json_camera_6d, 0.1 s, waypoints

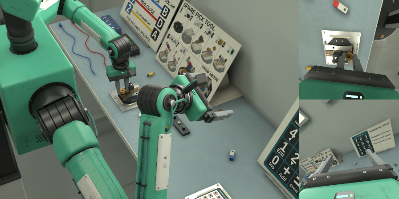R 169 -11 1205, 73 -6 68, 47 78 -42, 110. L -110 -39 1914, 2 77 64, -94 23 -25, 23. Base. Camera 2125, -2 -77 -64
{"right": {"position": [0.169, -0.011, 1.205], "rotation": [0.502, -0.627, -0.596, 0.466, 0.776, -0.425], "gripper": 0.110}, "left": {"position": [-0.110, -0.039, 1.914], "rotation": [0.339, 0.598, -0.726, -0.941, 0.234, -0.246], "gripper": 0.023}, "base": [0.000, 0.000, 0.000]}

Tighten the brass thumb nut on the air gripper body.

{"right": {"position": [0.168, -0.011, 1.205], "rotation": [0.501, -0.628, -0.596, 0.466, 0.776, -0.425], "gripper": 0.110}, "left": {"position": [-0.111, -0.039, 1.914], "rotation": [-0.160, 0.631, -0.759, -0.987, -0.088, 0.134], "gripper": 0.000}, "base": [0.000, -0.001, 0.000]}
